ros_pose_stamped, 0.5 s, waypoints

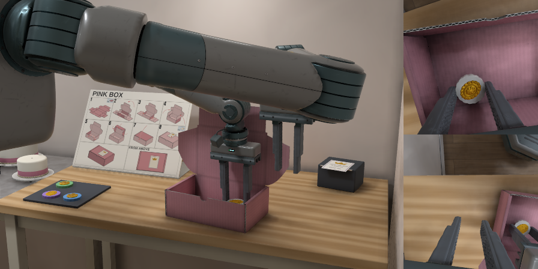R 637 -301 175, 7 2 -100, -23 97 0, 36. L 653 -131 42, 7 2 -100, -24 97 0, 52. Base. Camera -368 -933 529, 72 66 -23, 67 -74 0
right_pose: {position: {x: 0.6369, y: -0.3006, z: 0.1752}, orientation: {x: -0.116, y: 0.993, z: 0.005, w: 0.036}}
right_gripper: {position: 0.0356}
left_pose: {position: {x: 0.6525, y: -0.1309, z: 0.0417}, orientation: {x: -0.119, y: 0.992, z: 0.005, w: 0.037}}
left_gripper: {position: 0.0516}
base: {forward: 0.0000, left: 0.0000, turn_left: 0.000}

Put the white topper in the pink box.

right_pose: {position: {x: 0.6368, y: -0.3005, z: 0.1753}, orientation: {x: -0.116, y: 0.993, z: 0.005, w: 0.036}}
left_pose: {position: {x: 0.6521, y: -0.1318, z: 0.0183}, orientation: {x: -0.119, y: 0.992, z: 0.006, w: 0.035}}
left_gripper: {position: 0.0636}
